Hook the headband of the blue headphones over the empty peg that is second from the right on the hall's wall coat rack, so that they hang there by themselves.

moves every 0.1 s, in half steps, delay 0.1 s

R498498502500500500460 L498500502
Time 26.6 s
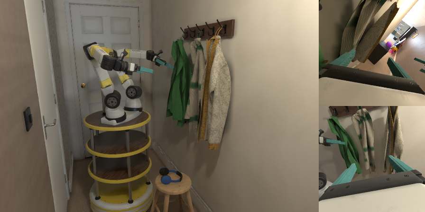C514 R480534613579524556559494419110e383502649 L519535718559532426434467433110e392514772

R504514504498500504460
R514538503496502508460
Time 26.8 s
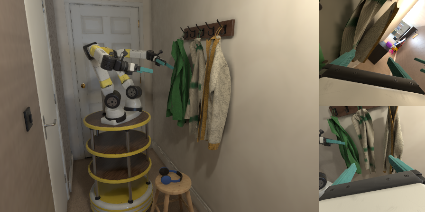C514 R480534613579525556559494419110e383502649 L519535718559532426434467433110e392514772

R526564505497502512500 L498498502
R534582506495502518460
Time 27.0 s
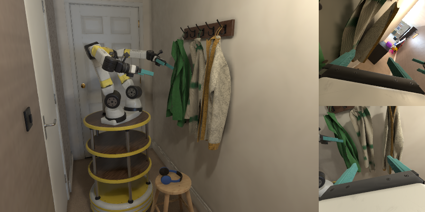C514 R482540613579528555558495419091e385501649 L519535718559532426434467433110e392514772

R542594506493504520463
R542600508491504518500
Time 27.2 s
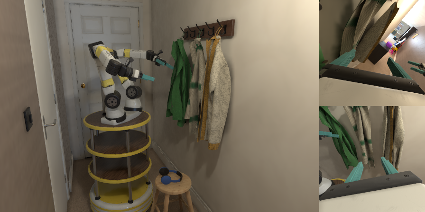C514 R487550613577535554558498419052e392500650 L519535718559532426434467433110e391514772

R540602508491504518500
R540602508491504518500
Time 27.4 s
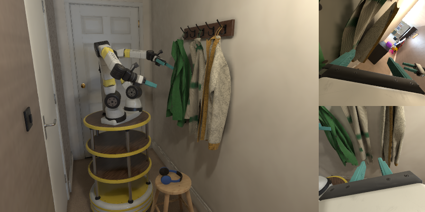C514 R491558614575540552557499418043e401498650 L519535718559532426434467433110e391514772

R540602508491504516500
R538602508491504516500e599508509
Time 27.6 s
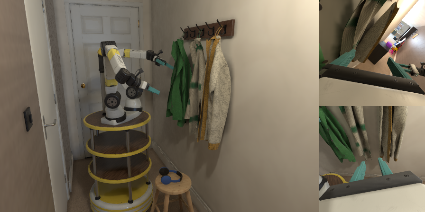C514 R497572615572548549556500417043e411498651 L519535718559532426434467433110e391514772

R535604510491504516500e597512509
R535604512489504515500e590518508
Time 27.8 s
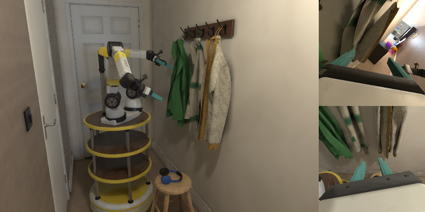C514 R501583616570554547555501416043e422499652 L519535718559532426434467433110e391514772

R533604510489504515500
R529604511491504514500
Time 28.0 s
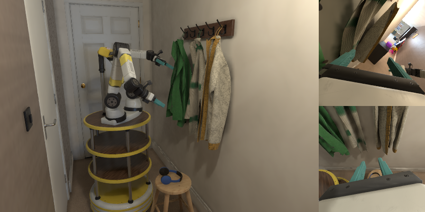C514 R505595617568559544554501416043e432500653 L519535718559532426434467433110e391514772

R527604513491504514500
R525604513489504515500e582534508
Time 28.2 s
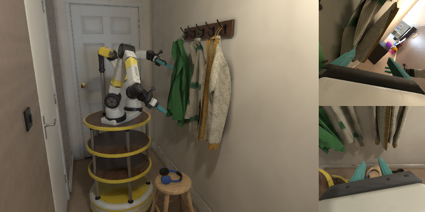C514 R508607618565564541553501415043e442503653 L519535718559532426434467433110e391514772

R523604513489504515500e585540510
R519606513489504515500e580544508
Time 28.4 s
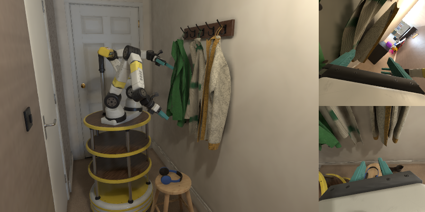C514 R510615619562568538552501415043e451507653 L519535718559532426434467433110e391514772

R519606513489504513500e576548506
R517606515487504513500e574552508
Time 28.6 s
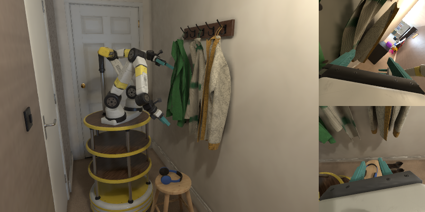C514 R513630621558574534551500414043e460512654 L519535718559532426434467433110e391514772

R517606515486504511500e575556512
R517604515486504511500e573562515
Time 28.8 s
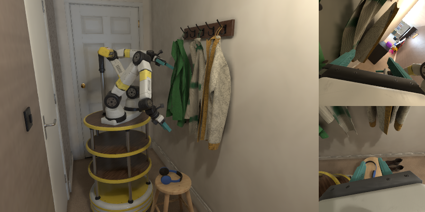C514 R515639622556577531550499413043e468517655 L519535718559532426434467433110e391514772

R517606513486504511500e571566517
R517604513486504509500e567570521
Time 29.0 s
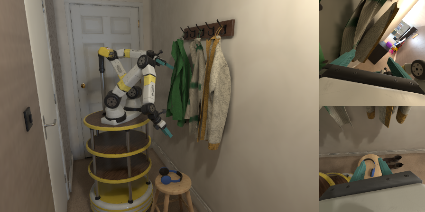C514 R517651624553581527549497413043e476524656 L519535718559532426434467433110e391514772

R517604515484504507500e565574527
R519604515482504507500e562578533
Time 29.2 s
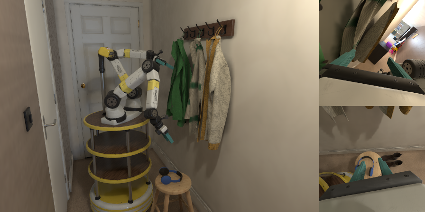C514 R520665625550584521548493412043e484532658 L519535718559532426434467433110e391514772

R519604517482504507500e560584541
R519602517482504507500e556590549
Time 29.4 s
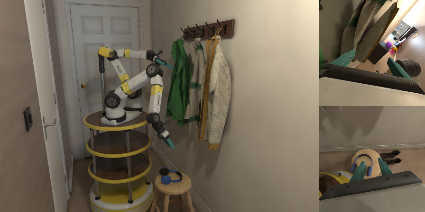C514 R522677627547587514547489412043e490540661 L519535718559532426434467433110e391514772

R517604517482504505500e551596558
R515604517480504505500e543600564
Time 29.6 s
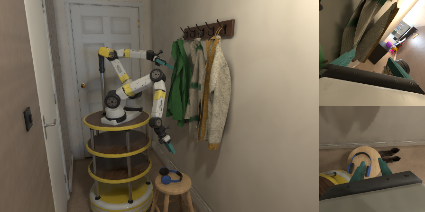C514 R524689629545589508546485413043e496550666 L519535718559532426434467433110e391515772

R511604517480506505500e535602570
R509602520480506505500e526604573
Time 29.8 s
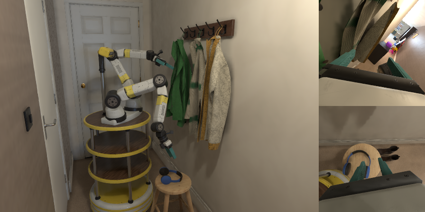C514 R526700631543590501545479413043e501561673 L519535718559532426434467433110e391515772

R509598518482506507500e517600569
R507592516486506507500
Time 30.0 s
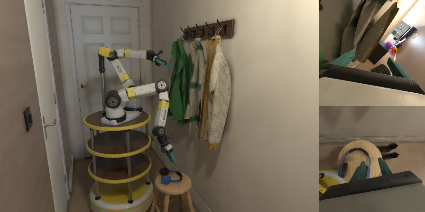C514 R526709632542591496544476414043e504572680 L519535718559532426434467433110e391515772

R509576512490504504500
R508556506494502502500
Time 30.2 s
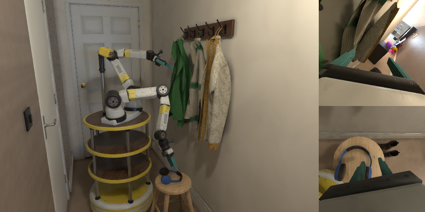C514 R527719634539592490543472414043e505582686 L520535718559532426434467433110e391515772

R506534502
hold
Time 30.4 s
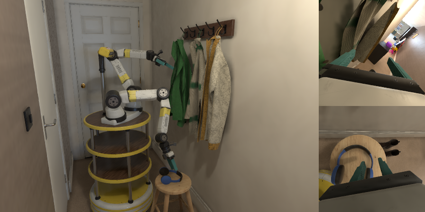C514 R528726635538592488543471414043e506588689 L520535718559532426434467433110e391515772

hold
hold
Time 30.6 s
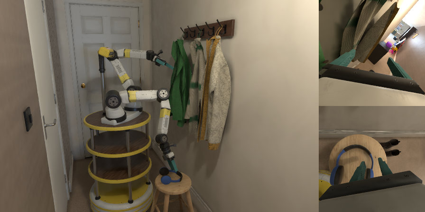C514 R529728635538592487543471414043e506590689 L520535718559532426434467433110e391515772

hold
hold
R498498498
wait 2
R500500500
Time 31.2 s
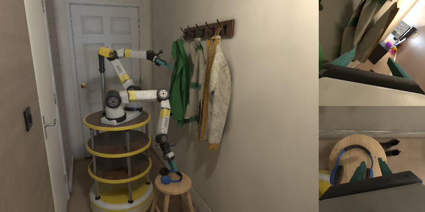C514 R529728635538592487543471414043e506590689 L520535718559532426434467433110e391514772

R504518498500498498500
R510538498500496498500
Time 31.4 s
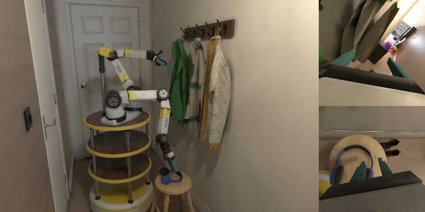C514 R529728635538592487543471414043e506590689 L519535718559532426434467433110e391514772

R516554497500492500500
R522560497500490500500
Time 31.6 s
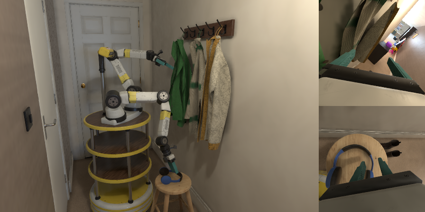C514 R530734634539592488544470415043e506594688 L520535718559532426434467433110e391514772

R520556495500492498500
R516546495
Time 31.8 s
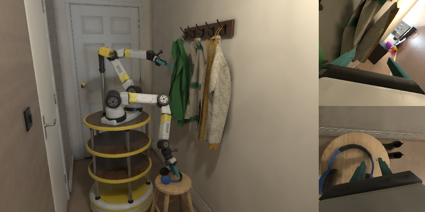C514 R532739634538592489547471417043e506601686 L520535718559532426434467433110e391514772

R514536495
R512528497
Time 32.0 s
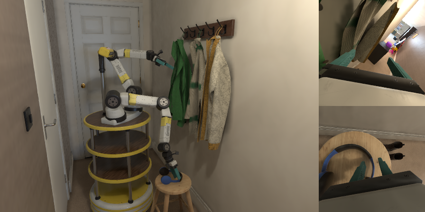C514 R535745633539591490548470418043e506606684 L520535718559532426434467433110e391514772

R510524498
R508520498
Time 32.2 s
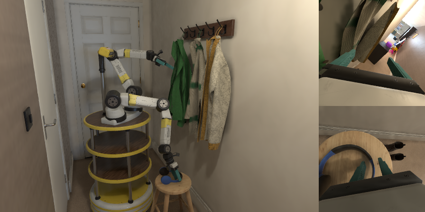C514 R536748633539591490548470418043e505609683 L519535718559532426434467433110e391515772

hold
R500502500
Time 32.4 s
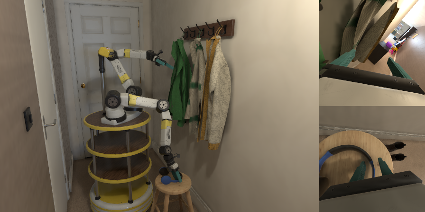C514 R537750633539591490548470418043e505611682 L519535718559532426434467433110e391515772

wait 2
R498498500500500500460
R498498500500500500460
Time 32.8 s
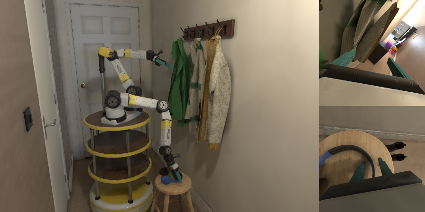C514 R537751633539591490548470418043e505611682 L519535718559532426434467433110e391514772

R500498500500500500460
R500498500500500500460
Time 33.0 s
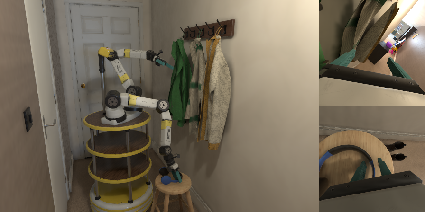C514 R537751633539591490548470418029e505611682 L520535718559532426434467433110e391514772

hold
hold
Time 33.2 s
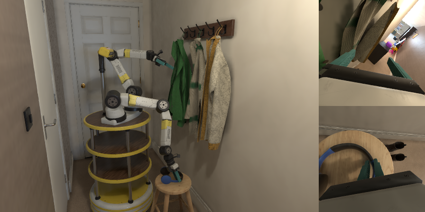C514 R537750633539592490548471418015e505611682 L519535718559532426434467433110e391514772

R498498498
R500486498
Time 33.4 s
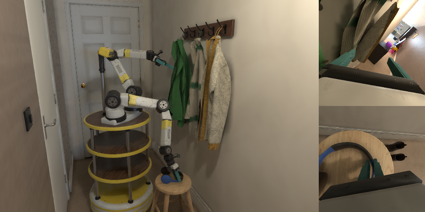C514 R537750633539592491548471417014e505611681 L519535718559532426434467433110e391514772

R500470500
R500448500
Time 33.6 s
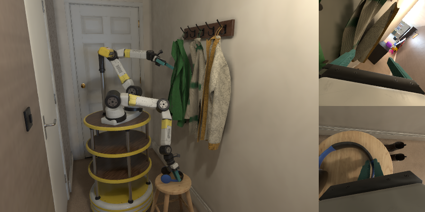C514 R537748633539592491548471417013e505610681 L520535718559532426434467433110e391514772

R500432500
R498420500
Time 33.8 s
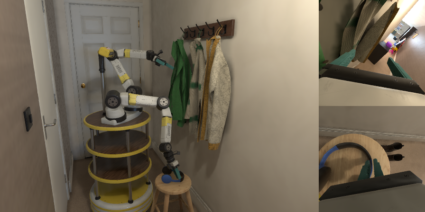C514 R537742633539591490548470418014e506605682 L520535718559532426434467433110e391514772

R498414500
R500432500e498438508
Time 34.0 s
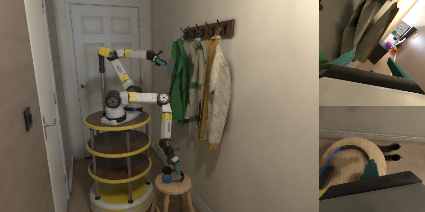C514 R537733633540591490548470418000e506597684 L520535718559532426434467433110e391514772

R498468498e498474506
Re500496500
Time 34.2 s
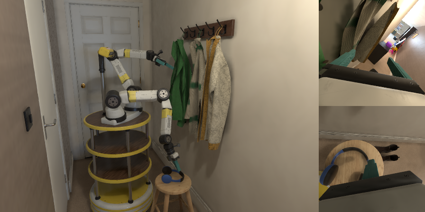C514 R537728633540591490548470418000e506590684 L519535718559532426434467433110e391514772

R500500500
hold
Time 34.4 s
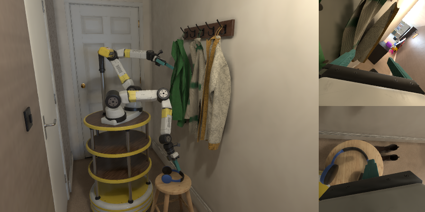C514 R537727633539591490548470418000e506589685 L520535718559532426434467433110e391514772

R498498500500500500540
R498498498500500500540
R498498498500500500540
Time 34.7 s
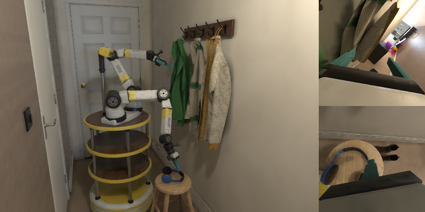C514 R537727633539591490548470418000e506589685 L520535718559532426434467433110e391514772

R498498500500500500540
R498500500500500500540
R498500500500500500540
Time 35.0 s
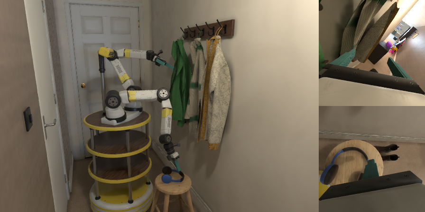C514 R537727633539591490548470418000e506589685 L520535718559532426434467433110e391514772

R498498500500500500540
R498498500500500498540
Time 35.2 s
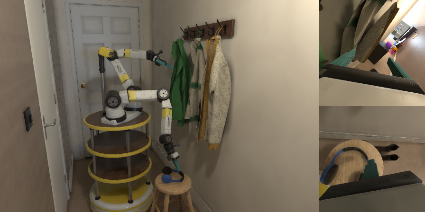C514 R537727633539592490548470418000e506589685 L520535718559532426434467433110e391514772

R498498500500500498527
R498500500500500500500
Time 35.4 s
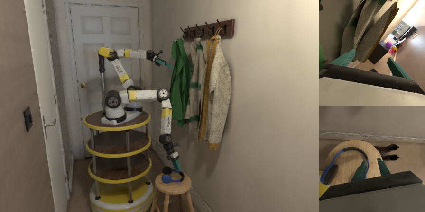C514 R537727633539591490548470418038e506589685 L520535718559532426434467433110e391514772

R500504500
R498522502504500502500
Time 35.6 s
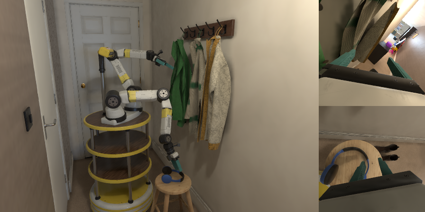C514 R537727633539591490548470418043e506589685 L519535718559532426434467433110e391514772

R498542504506500504500
R500560504510500506500
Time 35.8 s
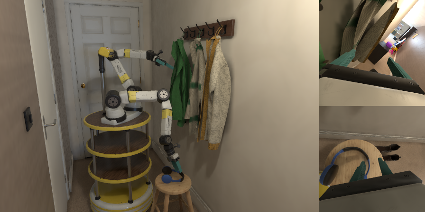C514 R537730633538592491548472417043e506591684 L519535718559532426434467433110e391514772

R502566506514500507500
R506560504510500506500
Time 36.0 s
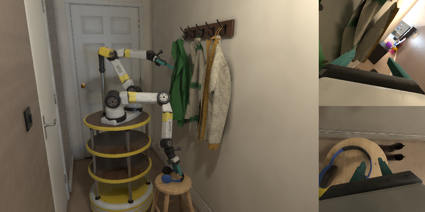C514 R537736634537593494549475416043e507595679 L520535718559532426434467433110e391514772

R508548504506500502500
R508538502
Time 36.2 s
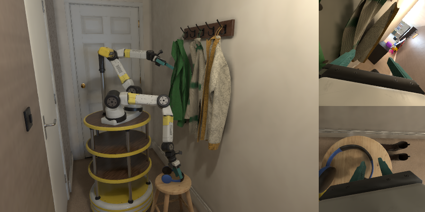C514 R538744634534594498550481415043e507599673 L520535718559532426434467433110e391514772

R508530500
R508524500
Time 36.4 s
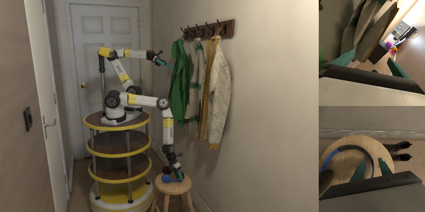C514 R539748634534594499549481415043e506603671 L519535718559532426434467433110e391515772

R506520500
R502512500
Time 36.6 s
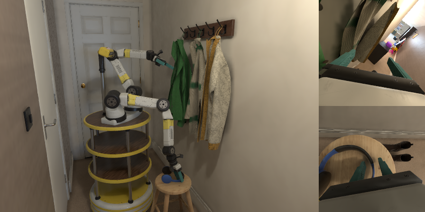C514 R540750634534594499549481415043e506606670 L519535718559532426434467433110e391515772

hold
R500498500
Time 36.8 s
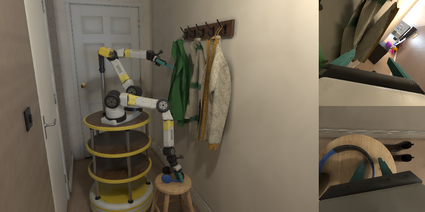C514 R541752634534594499549481415043e506608669 L519535718559532426434467433110e391515772

hold
hold
R498498500500500500460
R498498500500500500460
R498498500500500500460
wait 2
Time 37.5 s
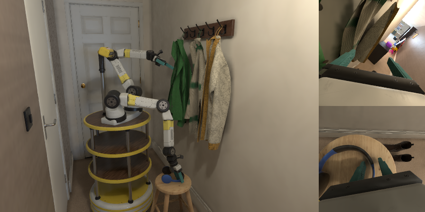C514 R540752634534594499549481415043e506607669 L519535718559532426434467433110e391515772

R500498500500500500467
R500498500
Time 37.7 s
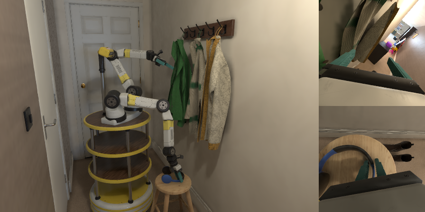C514 R540752634534594499549481415017e506607669 L519535718559532426434467433110e391515772

hold
hold
